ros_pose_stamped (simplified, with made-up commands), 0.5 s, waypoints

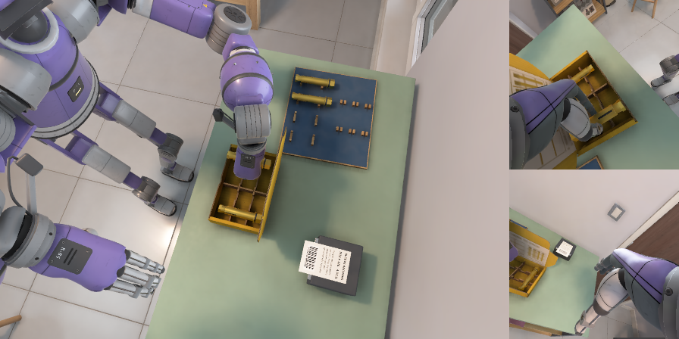R 436 -284 376, 0 0 -100, 100 0 0, 96, tips 15 -12 123, 21 106 124, 4 106 125, -13 107 122. L 493 38 83, -8 45 -89, -15 88 46, 6, tips 15 -33 124, 16 -63 125, 6 -45 62, -10 -42 56. Base. Camera 652 -227 912, -15 28 -95, 91 40 -3
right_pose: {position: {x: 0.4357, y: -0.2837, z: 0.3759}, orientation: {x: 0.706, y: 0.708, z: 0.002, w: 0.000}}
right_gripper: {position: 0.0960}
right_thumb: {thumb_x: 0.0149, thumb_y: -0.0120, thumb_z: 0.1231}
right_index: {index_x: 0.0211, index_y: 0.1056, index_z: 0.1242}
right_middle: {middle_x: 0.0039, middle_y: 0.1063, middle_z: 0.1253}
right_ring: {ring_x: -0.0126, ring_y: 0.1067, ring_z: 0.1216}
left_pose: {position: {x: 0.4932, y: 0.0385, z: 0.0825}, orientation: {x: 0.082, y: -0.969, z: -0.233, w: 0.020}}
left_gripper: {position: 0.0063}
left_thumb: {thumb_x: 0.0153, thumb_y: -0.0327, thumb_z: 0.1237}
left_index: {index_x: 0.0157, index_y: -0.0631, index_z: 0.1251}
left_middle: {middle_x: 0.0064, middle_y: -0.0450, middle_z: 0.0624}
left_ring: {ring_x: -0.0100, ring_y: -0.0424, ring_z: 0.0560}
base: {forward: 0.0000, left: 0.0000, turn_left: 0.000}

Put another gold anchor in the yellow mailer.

right_pose: {position: {x: 0.4356, y: -0.2834, z: 0.3761}, orientation: {x: 0.706, y: 0.708, z: 0.002, w: 0.000}}
left_pose: {position: {x: 0.5026, y: 0.0397, z: 0.0453}, orientation: {x: 0.075, y: -0.970, z: -0.232, w: 0.015}}
left_gripper: {position: 0.0000}
left_thumb: {thumb_x: 0.0198, thumb_y: -0.0621, thumb_z: 0.1112}
left_index: {index_x: 0.0206, index_y: -0.0331, index_z: 0.1112}
left_middle: {middle_x: 0.0064, middle_y: -0.0450, middle_z: 0.0623}
left_ring: {ring_x: -0.0100, ring_y: -0.0434, ring_z: 0.0560}
